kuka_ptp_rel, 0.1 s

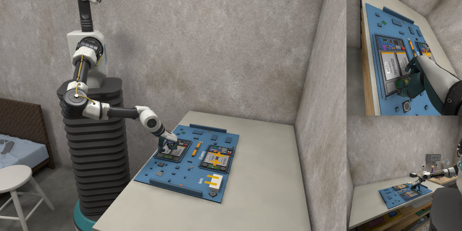R joints -22 60 105 58 -42 -5, 366 -446 35, -4 -2 -100, 95 30 -4, 18, tips 17 24 107, 17 70 108, 7 44 75, -10 40 66, -21 39 60. Torso joints 458. Base. Camera 225 -1459 682, 15 90 -40, 99 -16 0

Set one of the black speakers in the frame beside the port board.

PTP_REL {A1 -0.53, A2 3.12, A3 -2.59, A4 10.61, A5 0.57, A6 -11.53}
GRIP(18.1)
